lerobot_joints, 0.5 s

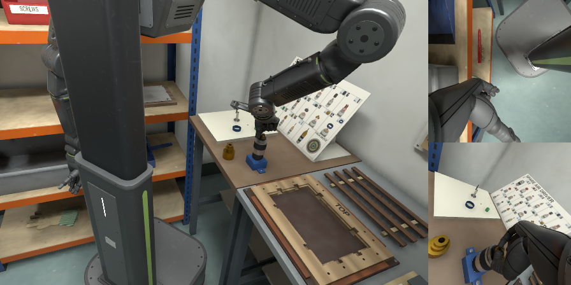R joints -17 80 -60 128 -35 -51 109, 230 -310 920, 4 -1 -100, 100 -2 4, 0, tips 15 30 90, 15 48 91, 6 36 56, -8 35 50, -18 34 45. L joints -25 9 -8 33 10 -25 11, -111 273 625, -81 -5 -58, -56 -18 81, 81, tips 13 10 103, 18 -89 104, 3 -90 105, -11 -90 102, -24 -88 86. Torso joints 926. Base. Camera -521 -512 1375, 75 37 -55, 49 -87 9
{"right_j1.pos": -17.3, "right_j2.pos": 79.9, "right_j3.pos": -59.6, "right_j4.pos": 127.6, "right_j5.pos": -35.1, "right_j6.pos": -50.6, "right_j7.pos": 109.3, "right_grip.pos": 0, "right_thumb_x.pos": 14.6, "right_thumb_y.pos": 29.6, "right_thumb_z.pos": 90.4, "right_index_x.pos": 15.3, "right_index_y.pos": 48.4, "right_index_z.pos": 91.4, "right_middle_x.pos": 5.6, "right_middle_y.pos": 36.5, "right_middle_z.pos": 56.4, "right_ring_x.pos": -8.4, "right_ring_y.pos": 35.2, "right_ring_z.pos": 50.4, "right_little_x.pos": -17.7, "right_little_y.pos": 34.1, "right_little_z.pos": 45.5, "left_j1.pos": -25.1, "left_j2.pos": 9.0, "left_j3.pos": -8.0, "left_j4.pos": 32.6, "left_j5.pos": 9.6, "left_j6.pos": -25.2, "left_j7.pos": 10.7, "left_grip.pos": 100, "left_thumb_x.pos": 12.6, "left_thumb_y.pos": 10.5, "left_thumb_z.pos": 103.3, "left_index_x.pos": 17.7, "left_index_y.pos": -89.1, "left_index_z.pos": 104.2, "left_middle_x.pos": 3.4, "left_middle_y.pos": -89.6, "left_middle_z.pos": 105.2, "left_ring_x.pos": -10.5, "left_ring_y.pos": -90.1, "left_ring_z.pos": 102.1, "left_little_x.pos": -23.7, "left_little_y.pos": -87.9, "left_little_z.pos": 85.7, "t1.pos": 925.6, "forward.pos": 0.0, "left.pos": 0.0, "turn_left.pos": 0.0}

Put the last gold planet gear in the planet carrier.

{"right_j1.pos": -17.2, "right_j2.pos": 79.3, "right_j3.pos": -59.5, "right_j4.pos": 126.8, "right_j5.pos": -35.1, "right_j6.pos": -50.3, "right_j7.pos": 109.1, "right_grip.pos": 0, "right_thumb_x.pos": 14.7, "right_thumb_y.pos": 32.1, "right_thumb_z.pos": 89.3, "right_index_x.pos": 15.8, "right_index_y.pos": 44.8, "right_index_z.pos": 90.2, "right_middle_x.pos": 5.6, "right_middle_y.pos": 36.5, "right_middle_z.pos": 56.6, "right_ring_x.pos": -8.5, "right_ring_y.pos": 35.2, "right_ring_z.pos": 50.5, "right_little_x.pos": -17.8, "right_little_y.pos": 34.0, "right_little_z.pos": 45.2, "left_j1.pos": -25.1, "left_j2.pos": 9.0, "left_j3.pos": -8.0, "left_j4.pos": 32.6, "left_j5.pos": 9.6, "left_j6.pos": -25.2, "left_j7.pos": 10.7, "left_grip.pos": 100, "left_thumb_x.pos": 12.6, "left_thumb_y.pos": 10.4, "left_thumb_z.pos": 103.3, "left_index_x.pos": 17.7, "left_index_y.pos": -89.0, "left_index_z.pos": 104.2, "left_middle_x.pos": 3.4, "left_middle_y.pos": -89.5, "left_middle_z.pos": 105.2, "left_ring_x.pos": -10.5, "left_ring_y.pos": -90.1, "left_ring_z.pos": 102.1, "left_little_x.pos": -23.6, "left_little_y.pos": -87.9, "left_little_z.pos": 85.7, "t1.pos": 925.6, "forward.pos": -0.1, "left.pos": 0.0, "turn_left.pos": 0.0}
